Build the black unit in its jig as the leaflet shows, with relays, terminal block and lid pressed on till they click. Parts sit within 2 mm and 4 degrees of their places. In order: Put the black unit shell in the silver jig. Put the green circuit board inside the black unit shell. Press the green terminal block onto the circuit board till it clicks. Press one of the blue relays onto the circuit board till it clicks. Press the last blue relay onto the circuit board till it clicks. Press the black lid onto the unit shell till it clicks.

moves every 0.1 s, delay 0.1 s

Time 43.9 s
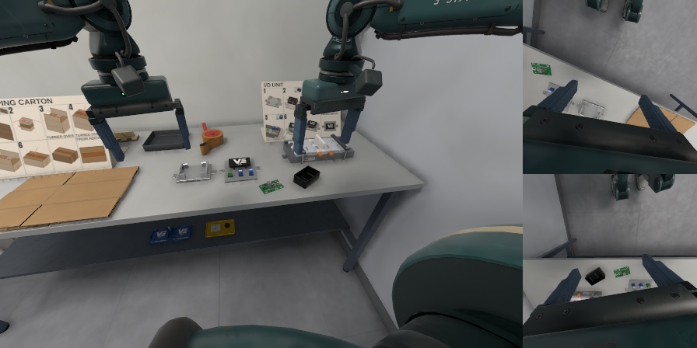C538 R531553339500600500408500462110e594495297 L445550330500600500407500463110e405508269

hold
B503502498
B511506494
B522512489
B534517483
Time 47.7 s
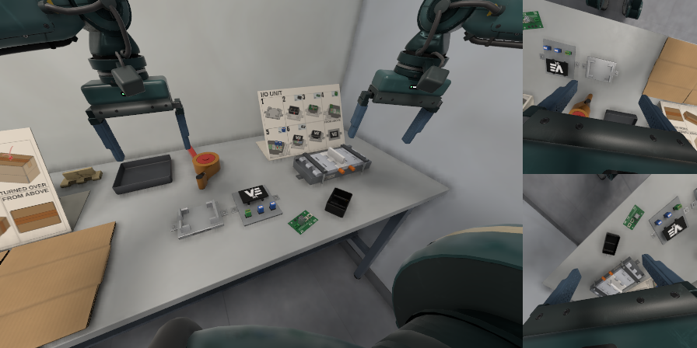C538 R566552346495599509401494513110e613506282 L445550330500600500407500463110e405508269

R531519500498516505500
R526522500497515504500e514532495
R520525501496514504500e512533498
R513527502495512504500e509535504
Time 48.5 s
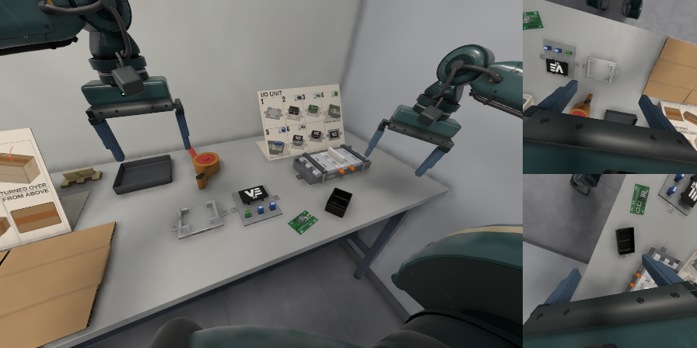C538 R580571348484599503414485549110e623533281 L445550330500600500407500463110e405508269

R487520508497504499500
R484516509497502498500
R483513509497502498500e490515521
R483510509498501497500e490509520 Le500497500
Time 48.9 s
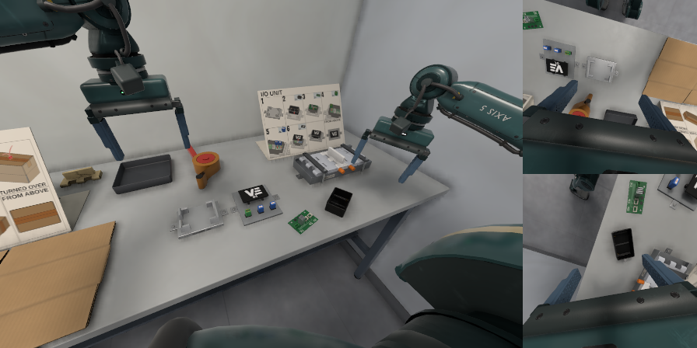C538 R574578351486599499417489554110e621542289 L445550330500600500407500463110e405508269

R484507509499501496500e490505519
R483504510500501495500e488504520 Le501500500
R484502509501500494500e489501519
R488500508501500495500e491499515
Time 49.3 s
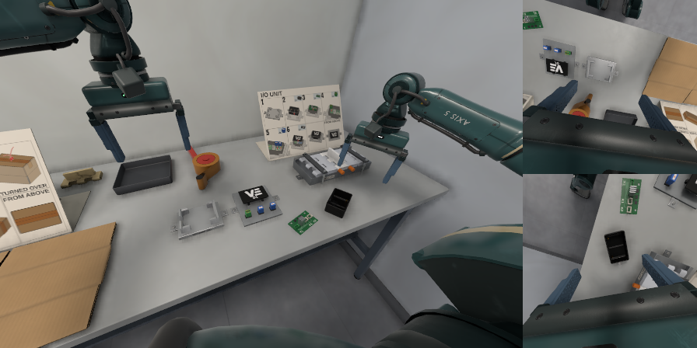C538 R567582355493600498417495555110e615546299 L445551330500600500407500463110e405507269

R490499507501500496500e492498513
R491499506501500496500e493497512
R493498505501500496500e494498509
R495498503501500497500e495498507
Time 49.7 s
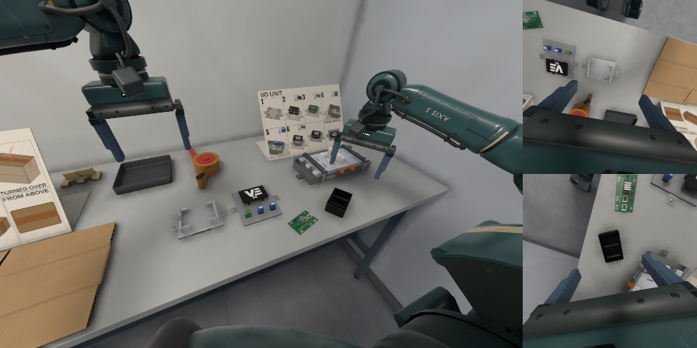C538 R563581358499600499417499555110e612545304 L445550330500600500407500463110e405507269

R497499502e497499504
R498500501e499499502
hold
hold
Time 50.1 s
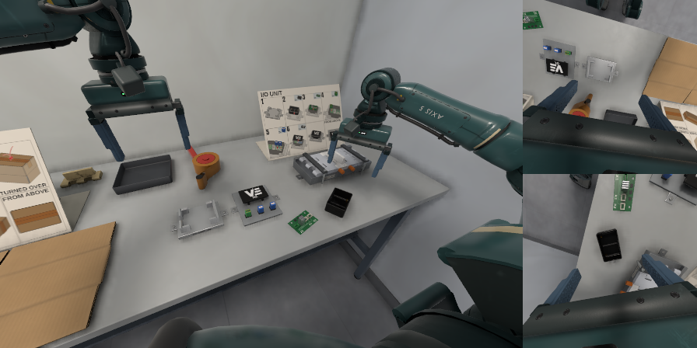C538 R562581359500600500417500555110e611544305 L445550330500600500407500463110e405507269

hold
R500506500500500500470 L494500497
R501514500 L485500493
R501528500 L471500486
R500538500501500500500 L461500480
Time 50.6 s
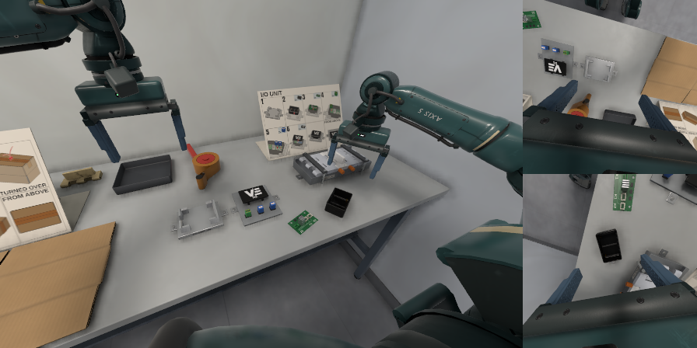C538 R562584359500600500417500555097e612546304 L441550328500600500407500463110e400508265

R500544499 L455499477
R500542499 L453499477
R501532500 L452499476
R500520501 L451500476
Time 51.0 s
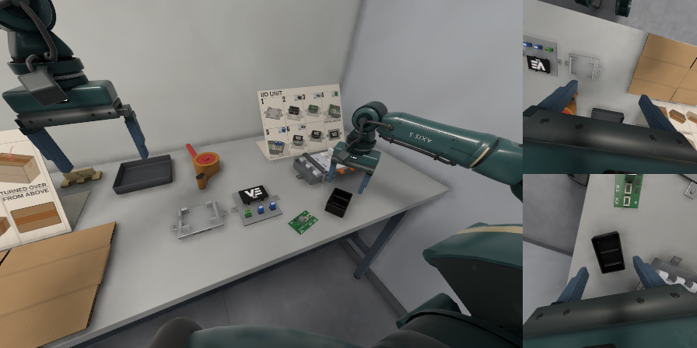C538 R562602358500600500417500555080e613548302 L423550319501600500407501463110e386511253

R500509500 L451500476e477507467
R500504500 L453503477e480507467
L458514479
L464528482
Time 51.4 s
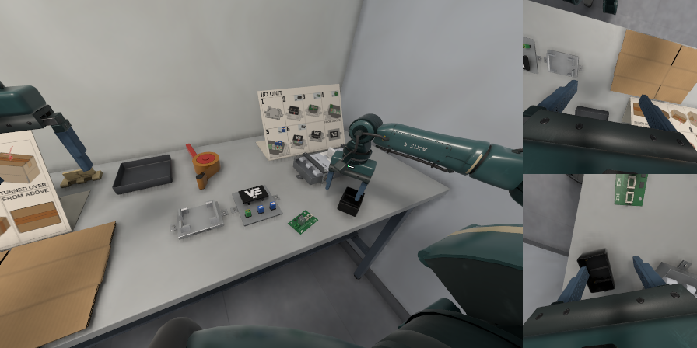C538 R562605358499600500417499555080e613549302 L406551310501600500407501463110e379513242

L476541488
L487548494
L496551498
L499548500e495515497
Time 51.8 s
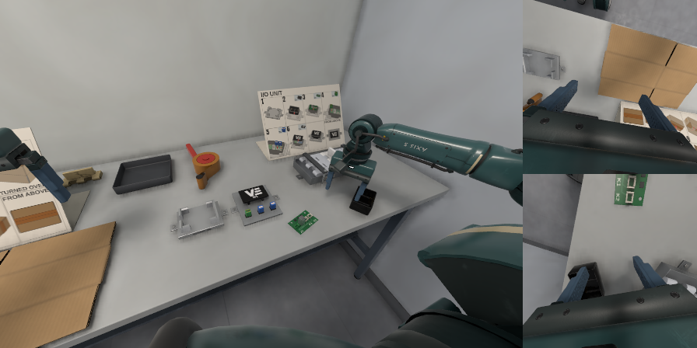C538 R563605358499600500417499555080e613549302 L395566304501600500407501463110e373522234

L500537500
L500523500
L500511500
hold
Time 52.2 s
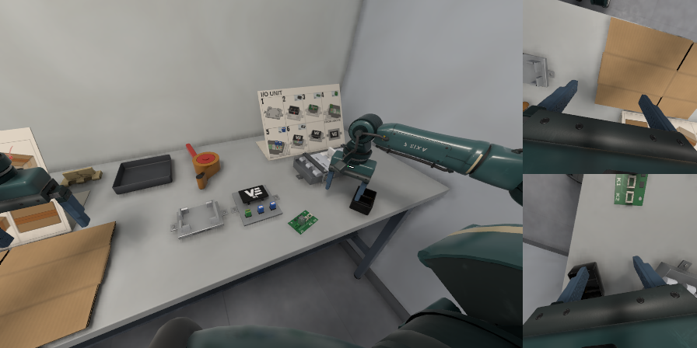C538 R562605358499600500417499555080e613549302 L394581304500600500407500463110e371527233

hold
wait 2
R505500501500501499500
R512500501
R524501503
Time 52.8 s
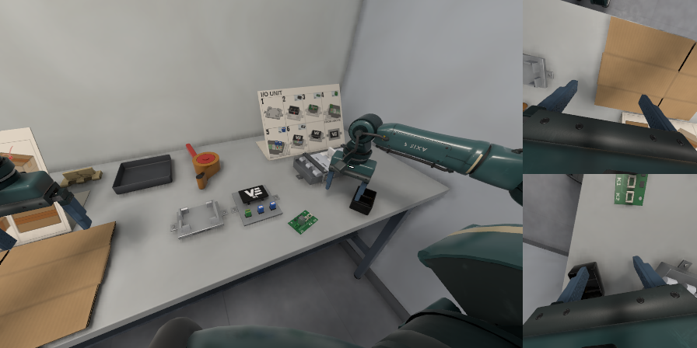C538 R563605359500600500417500556080e613549302 L394582304500600500407500463110e371528233

R533501504
R539501505500501501500
R537501505
R528501504
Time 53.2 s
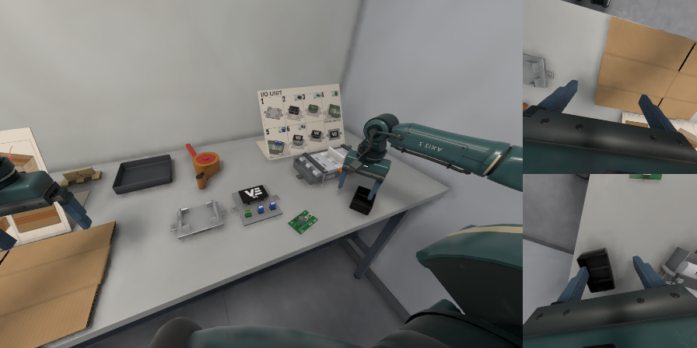C538 R577606361500600500418499557080e617547296 L394582304501600500407500462110e371528233

R516500502
R508500501
hold
hold
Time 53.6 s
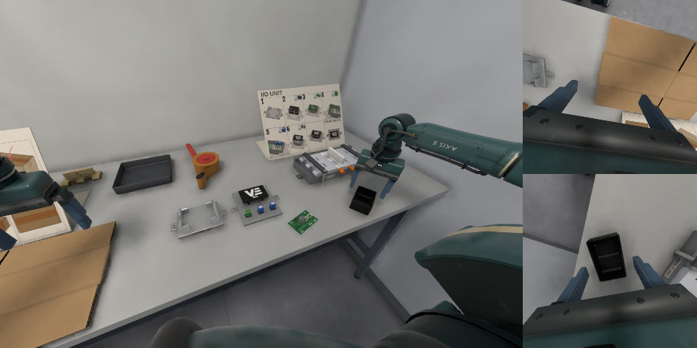C538 R584606361500600500418499557080e618546294 L394582304500600500407500462110e371528233

R500500500
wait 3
R500505499
R499510498500500500490
R499517497
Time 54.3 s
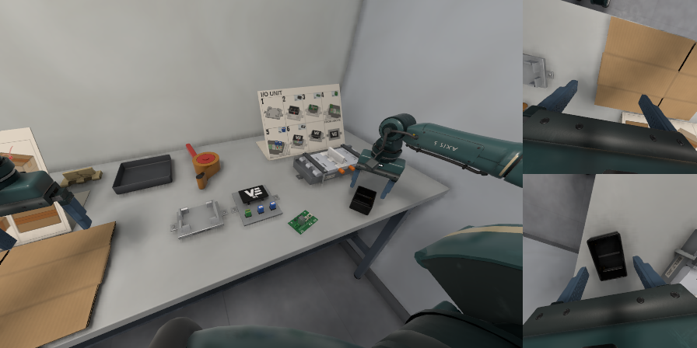C538 R584606361500600501418499557080e618546294 L394582304500600500407500463110e371528233

R499520498
R500517500
R500511501
R500505500
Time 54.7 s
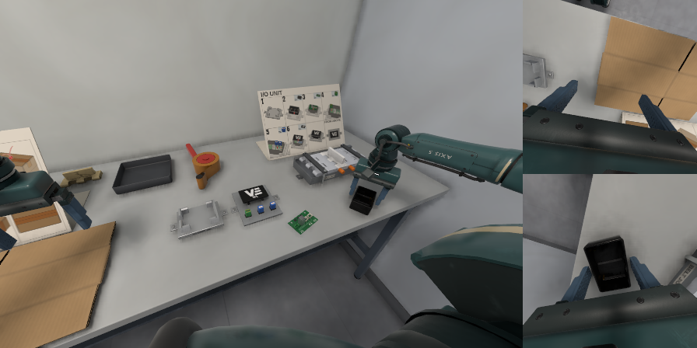C538 R584614361500600500418500557070e618547295 L394582304500600500407500463110e371528233

R500503500500500500479
hold
hold
hold
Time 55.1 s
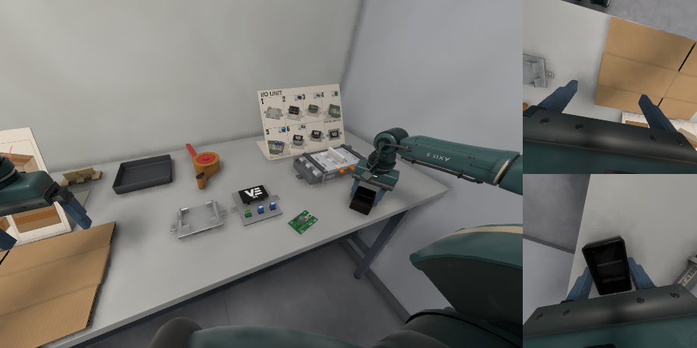C538 R584615361500600500418499557059e618547295 L394582304500600500407500463110e371528233

R500499500
R500493499500501500500
R500485500500503500500
R499471500500514500500
R495460499500526500500
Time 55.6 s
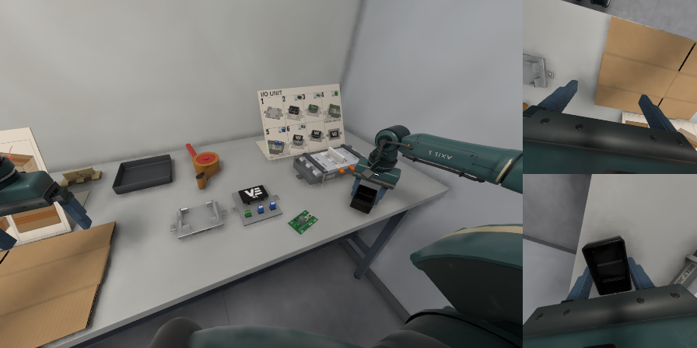C538 R584611361500600500420500560059e618547294 L394582304500600500407500463110e371528233

R486455498500533499500
R475459496500535499500
R462474495500536500500
R454488494500537500500e488501520
